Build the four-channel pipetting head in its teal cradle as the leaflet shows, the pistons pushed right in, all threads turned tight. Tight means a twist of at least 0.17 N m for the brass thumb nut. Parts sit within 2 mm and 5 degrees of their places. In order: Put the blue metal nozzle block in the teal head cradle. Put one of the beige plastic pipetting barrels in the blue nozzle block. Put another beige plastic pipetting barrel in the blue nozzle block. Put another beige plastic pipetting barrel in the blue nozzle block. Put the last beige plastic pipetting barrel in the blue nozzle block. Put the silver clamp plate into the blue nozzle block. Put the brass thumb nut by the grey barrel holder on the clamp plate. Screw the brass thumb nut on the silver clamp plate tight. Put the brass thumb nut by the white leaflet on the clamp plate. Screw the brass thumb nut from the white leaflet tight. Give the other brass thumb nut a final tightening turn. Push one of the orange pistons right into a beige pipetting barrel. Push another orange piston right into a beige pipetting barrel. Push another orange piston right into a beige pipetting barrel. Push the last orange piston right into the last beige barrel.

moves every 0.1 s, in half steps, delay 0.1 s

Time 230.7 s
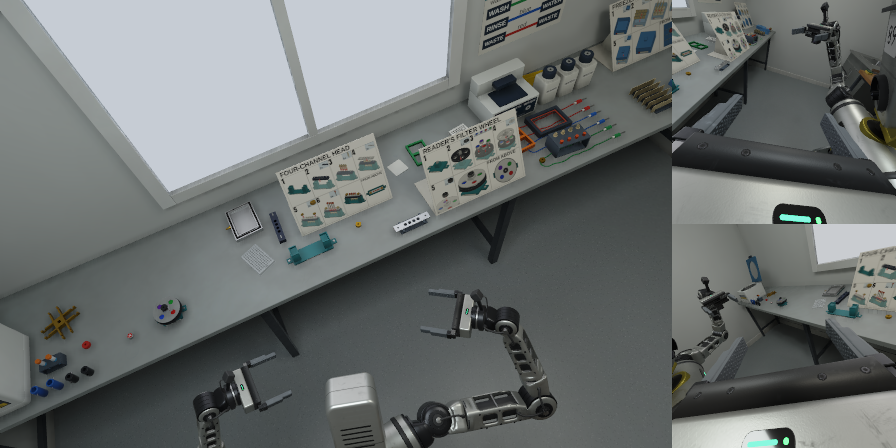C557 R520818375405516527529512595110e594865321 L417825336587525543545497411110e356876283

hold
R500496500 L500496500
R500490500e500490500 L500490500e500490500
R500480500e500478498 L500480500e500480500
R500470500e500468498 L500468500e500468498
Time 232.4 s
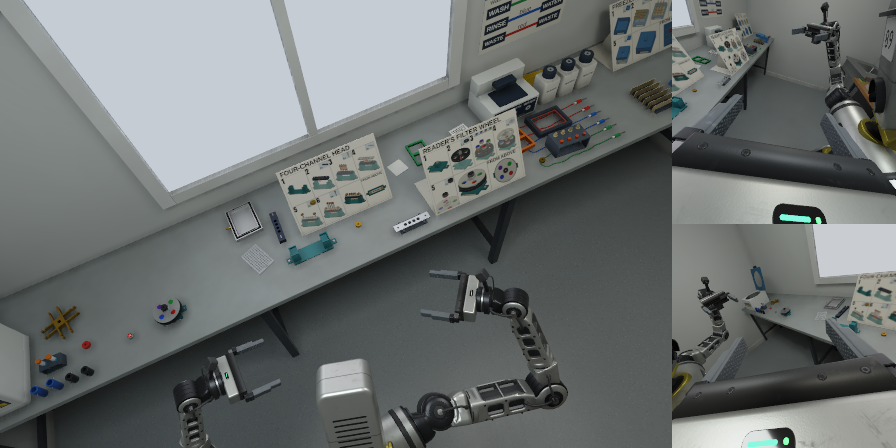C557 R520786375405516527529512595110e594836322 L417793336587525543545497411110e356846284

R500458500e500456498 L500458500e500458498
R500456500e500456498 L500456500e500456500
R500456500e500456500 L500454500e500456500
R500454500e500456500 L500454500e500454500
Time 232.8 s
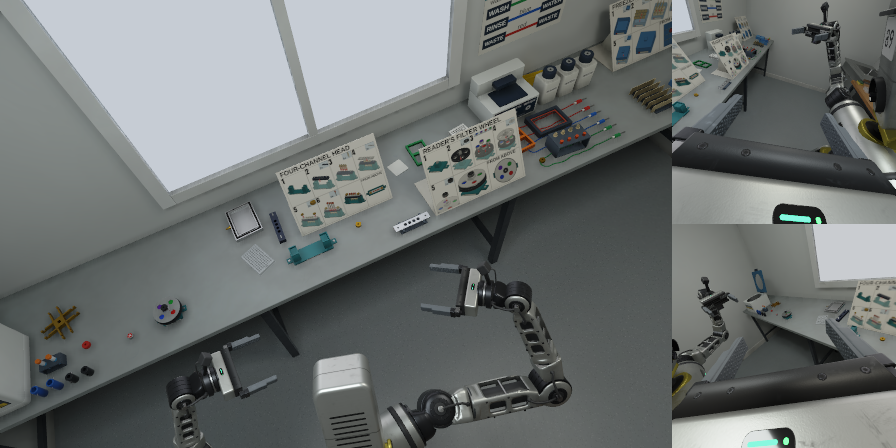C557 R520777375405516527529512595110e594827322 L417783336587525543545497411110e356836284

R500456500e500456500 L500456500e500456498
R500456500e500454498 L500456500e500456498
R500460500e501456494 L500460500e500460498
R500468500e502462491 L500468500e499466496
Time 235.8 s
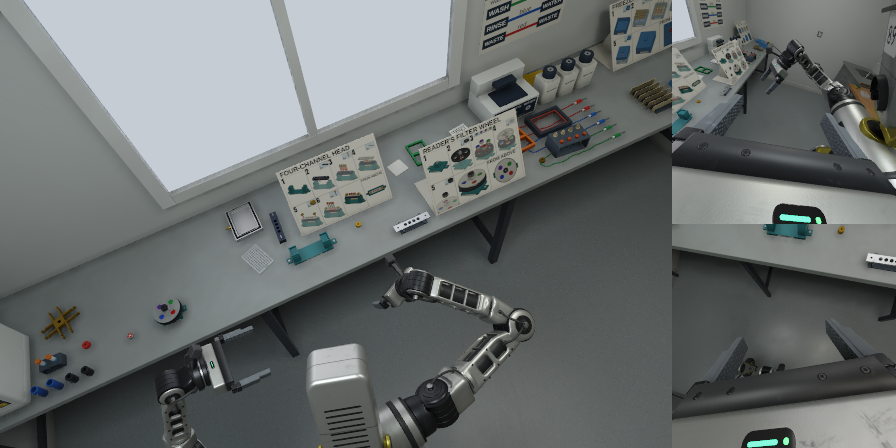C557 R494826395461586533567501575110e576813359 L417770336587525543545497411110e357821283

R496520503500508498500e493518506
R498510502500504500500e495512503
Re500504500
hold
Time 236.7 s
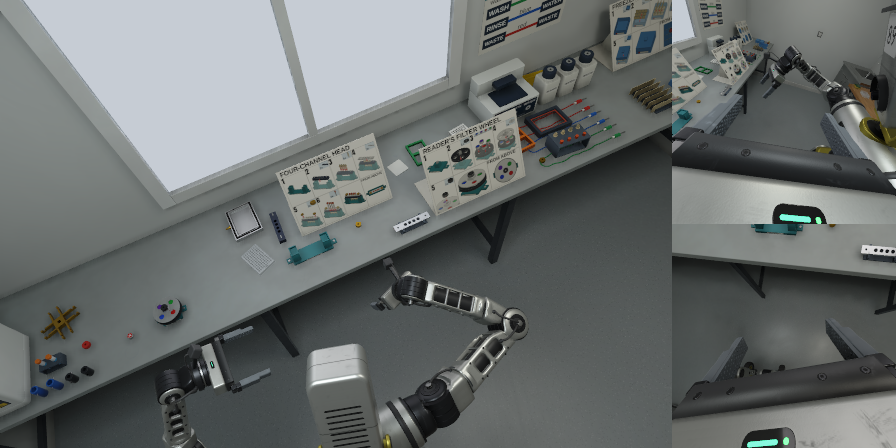C557 R493830396465587536571500570110e574817361 L417770336586525544546497411110e356821283

B526500510
B535500514
B543501517
B550501520
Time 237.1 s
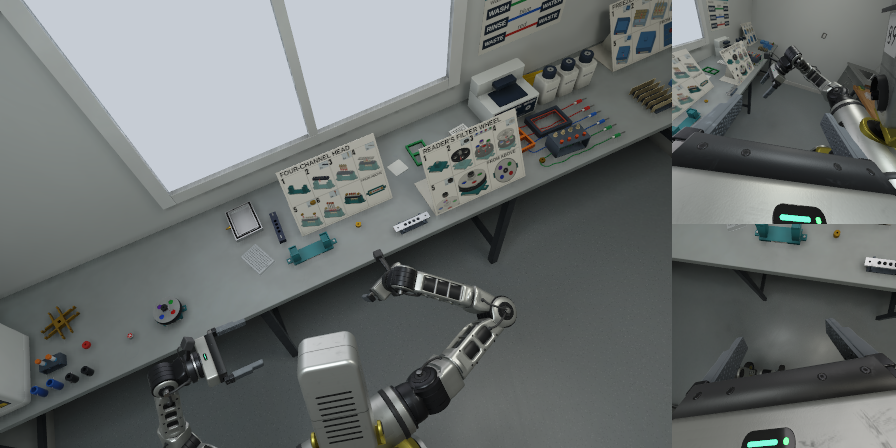C557 R484830405464586535569500572110e566817372 L410770343585525546548497412110e351821289

B556501522
B561501524
R498500500 B565502526
B568502528
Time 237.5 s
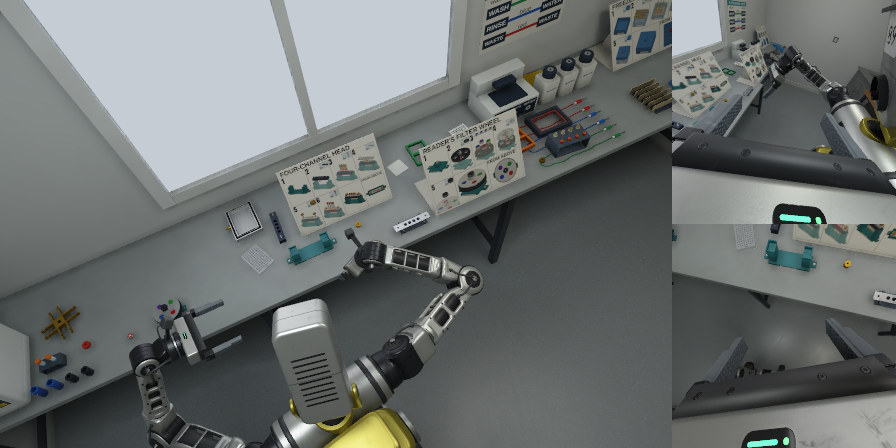C557 R463830425462587532564500577110e547817398 L393770358582525551554497416110e338821301

B569502528
B570502528
B569502527
B566502527
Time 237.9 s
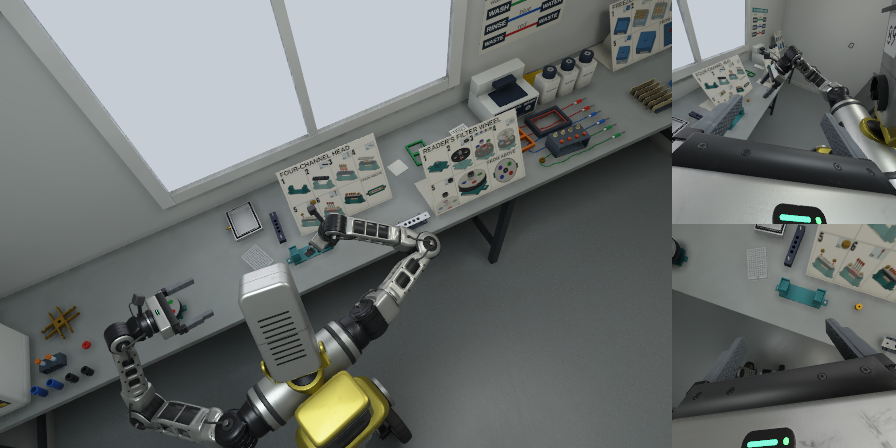C557 R438830446459587529558500581110e520817429 L373770374578525557560497420110e320821314

R500500500 B562501525
B557501523
B551501520
B544501518
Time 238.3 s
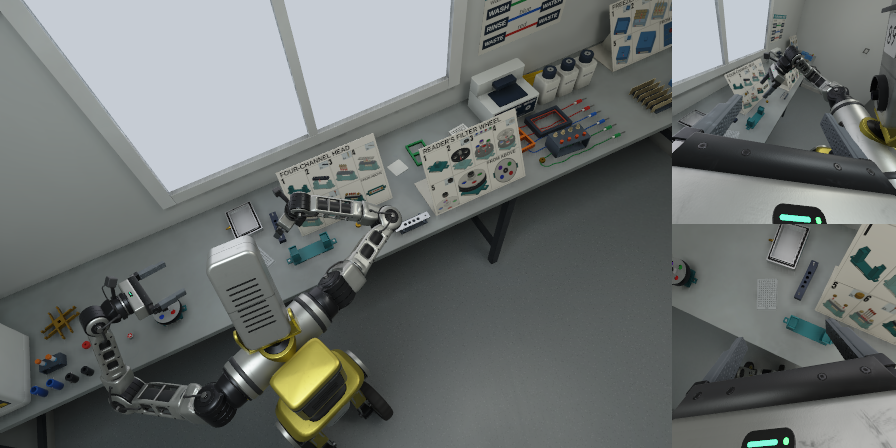C557 R406830468457587526551500586110e493817455 L348770391573525564566497425110e303821325

B537500515
B528500512
B519500508
B510500504
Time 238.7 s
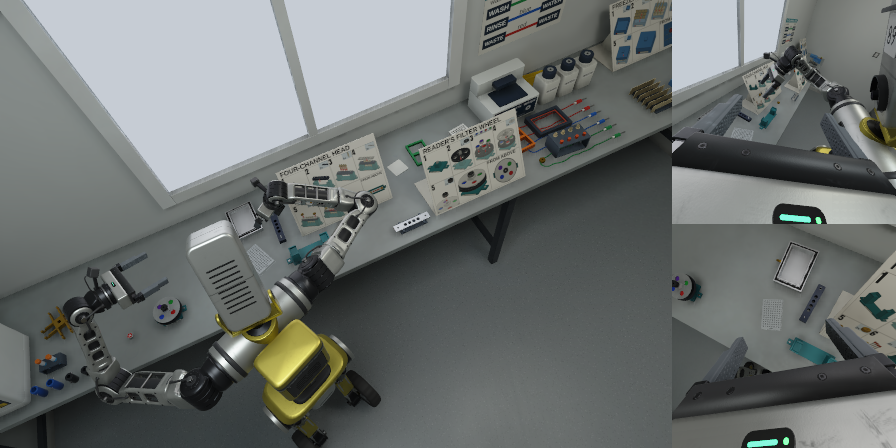C557 R389831479456587523547500588110e476817469 L334770399570525567570497428110e292821331

hold
hold
R502500500
hold
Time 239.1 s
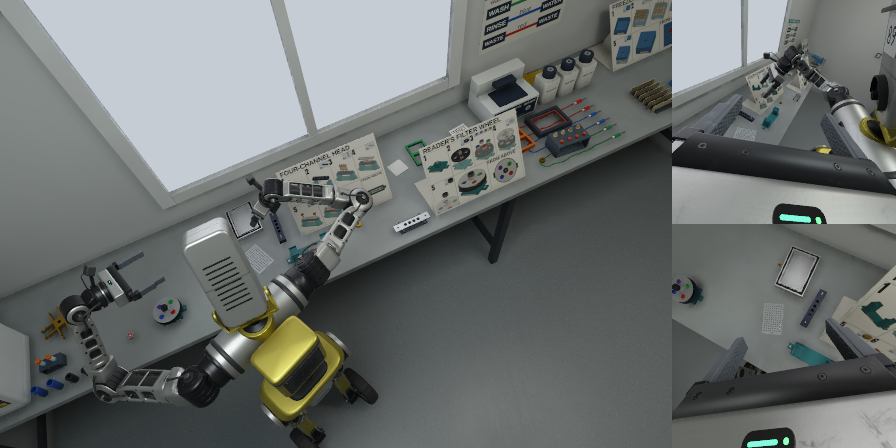C557 R386830480456587523546500589110e474817471 L332770400569525568570497429110e291821332

hold
hold
R500504502500502500500
R497528515500510500500
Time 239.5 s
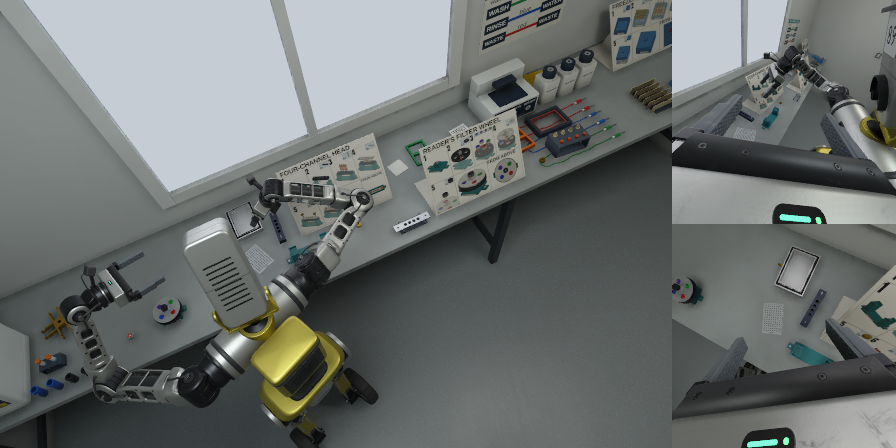C557 R386831480456587523547500588110e474817471 L332770400569525568570497429110e291821332

R492556530500520500460
R488576543500526500460
R487586548500530502460
R490588549500532502500
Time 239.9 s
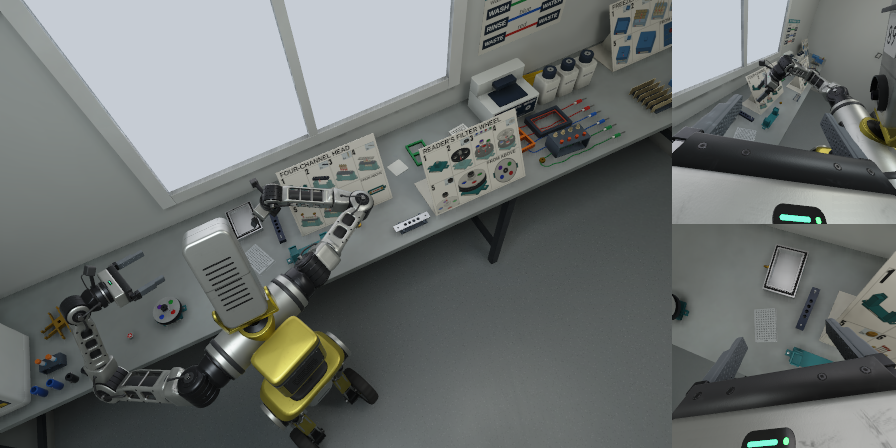C557 R385843487460587530559500580110e475820471 L332770400569525568570497429110e291821332

R490588549502532500500
R490588549502532500466
R489588547502532502500
R489588547500532502500
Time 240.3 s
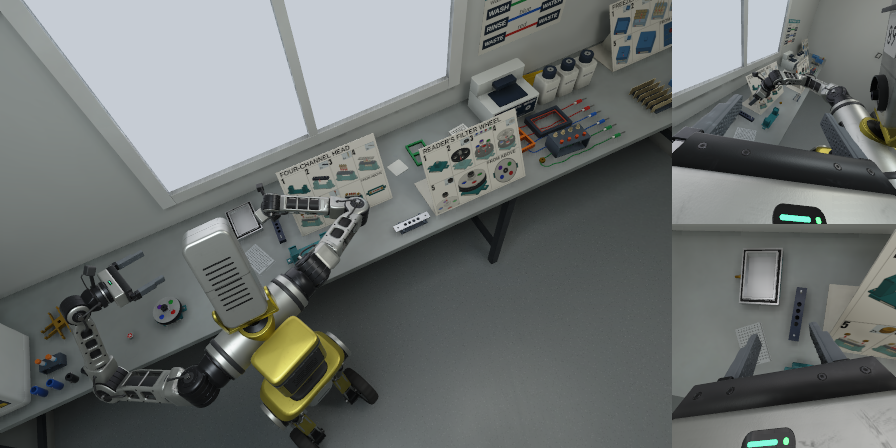C557 R382862498468586539577500564052e471828470 L332770400569525568570497429110e291821332

R489588547500530502500
R491586545502530500500
R490580541502528500500
R494564530500524500500
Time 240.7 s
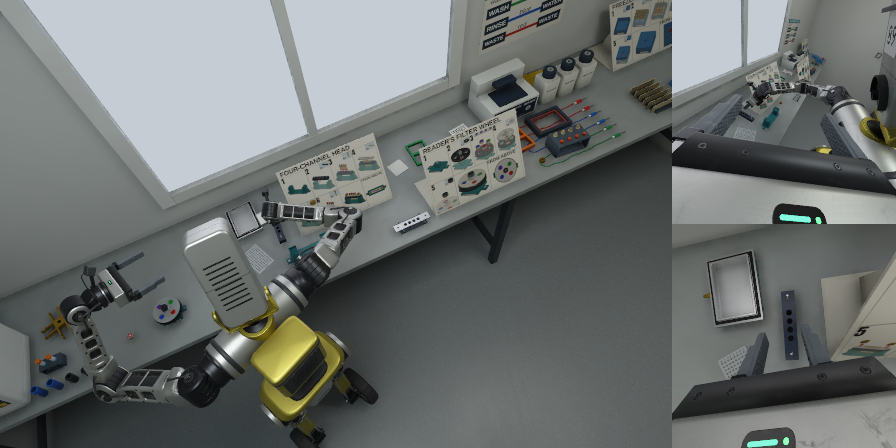C557 R380881508477586546589500545046e465838469 L332770400569525568570497429110e291821332

R498546519500516500500
R498524509502508500500
hold
hold
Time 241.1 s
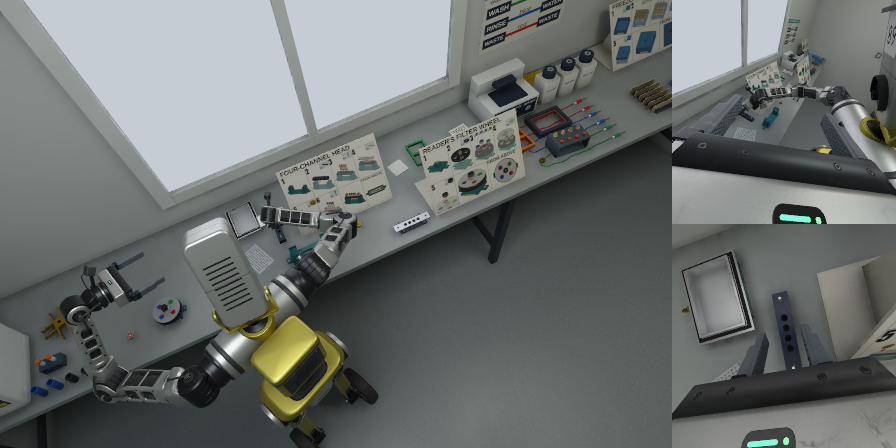C557 R379890511482586548593500536046e460844467 L332770400569525568570497429110e291821332

hold
hold
R499530506498500502500
R498560511
R497566507
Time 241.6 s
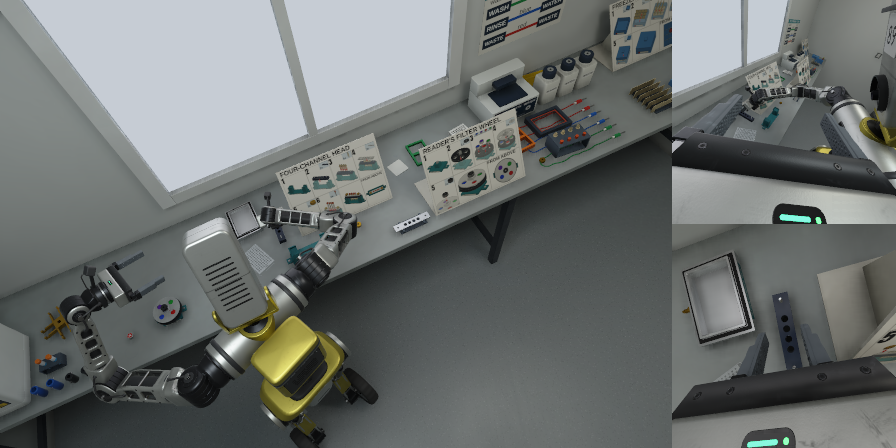C557 R379892512481586548593500536046e459845467 L332770400569525568570497429110e291821332

R497552505
R498542502
R500534500
R502520500
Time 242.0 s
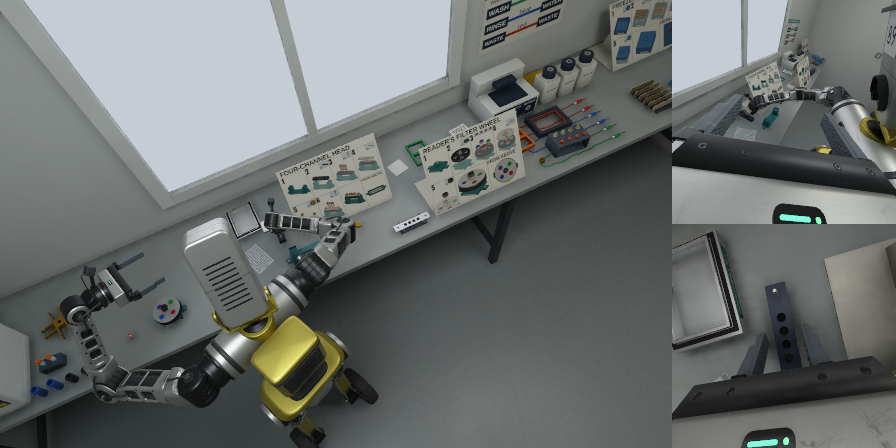C557 R379903513481586548593501536046e458849465 L332770400569525568570497429110e291821332

R500508500
hold
hold
R500498500
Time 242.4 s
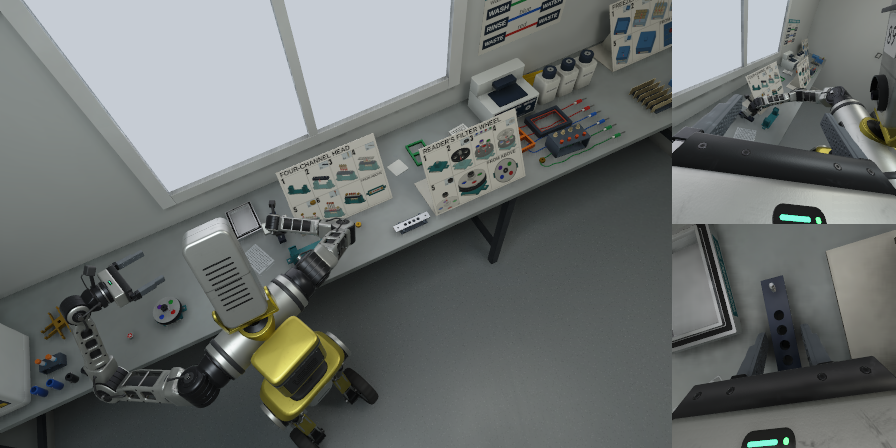C557 R379907513481586548593501536046e457850464 L332770400569525568570497429110e291821332

hold
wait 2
R500500500500500500460
R500500500500500500460
R500500500500500500471
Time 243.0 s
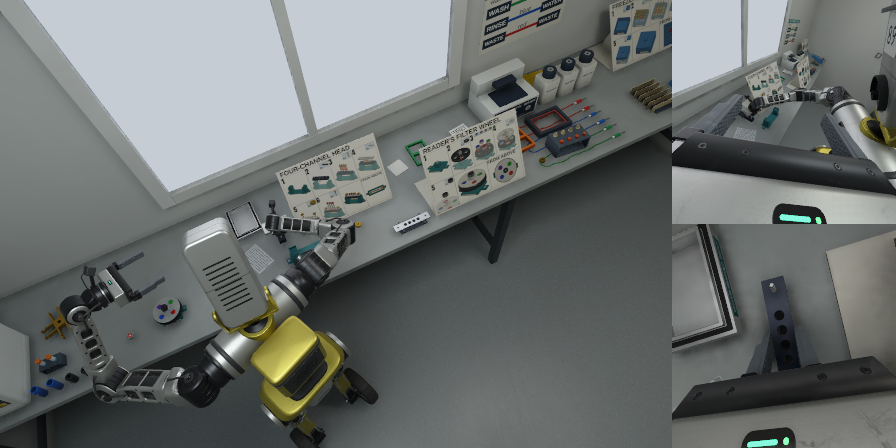C557 R379907513481586548593501536029e457850464 L332770400569525568570497429110e291821332

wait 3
R503466493500494500500
R503428487500486500500
R504400481500478500500
R505392476500472500500
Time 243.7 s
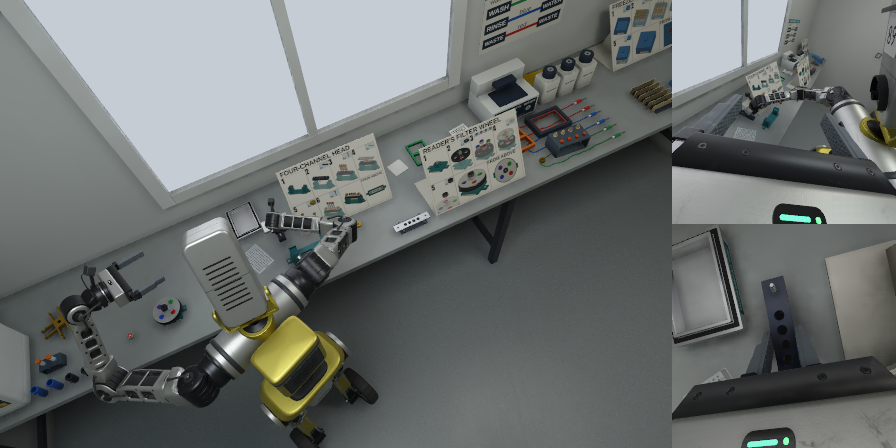C557 R379900512479586547591501540030e460847466 L332770400569525568570497429110e291821332

R501388485500468500500
R496386499500466500500
R490388510500468500500
R489396517500470500500
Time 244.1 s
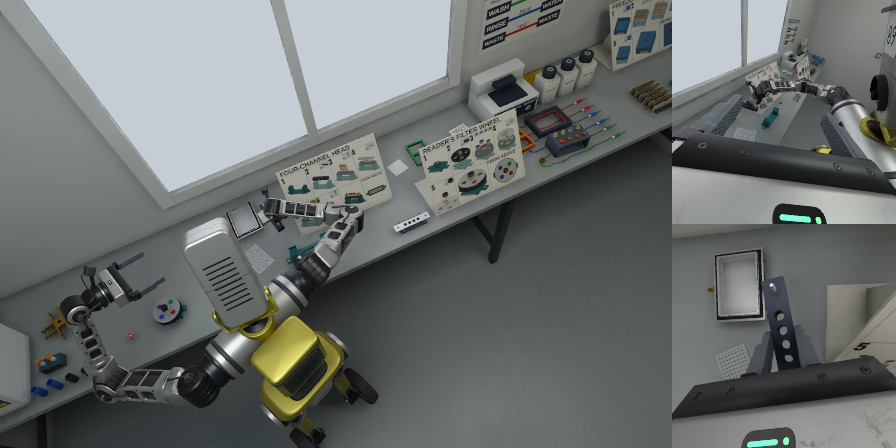C557 R380876509469586541580501560030e466835470 L332770400569525568570497429110e291821332

R491418516502476500500
R492444512502482502500
R495472505
R498490502
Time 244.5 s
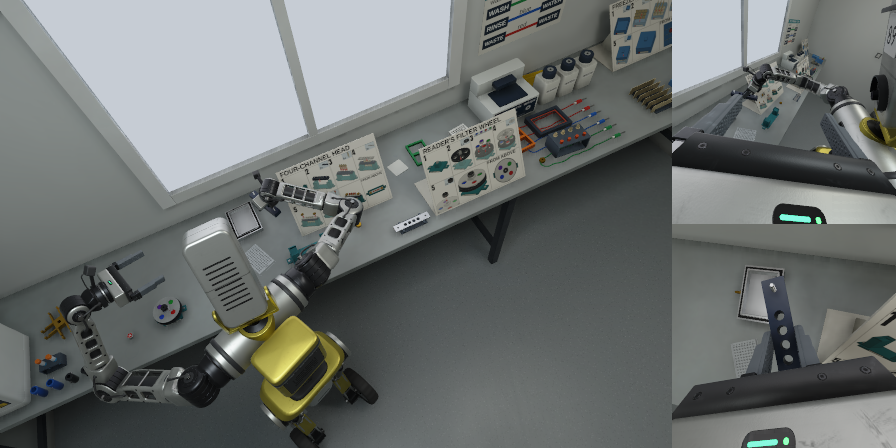C557 R378859512462586535568500574030e465830472 L332770400569525568570497429110e291821332

R500498500500500500500
hold
hold
B500500504
B500500511
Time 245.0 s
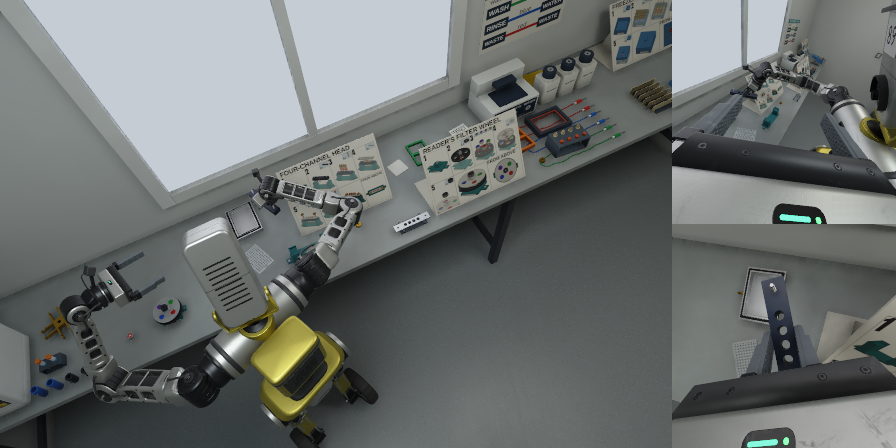C557 R377858512462586534567500574030e465829472 L332770400569525568570497429110e291821332

B500500519
B500500527
R498498498 L500500498 B500500535
B500500543
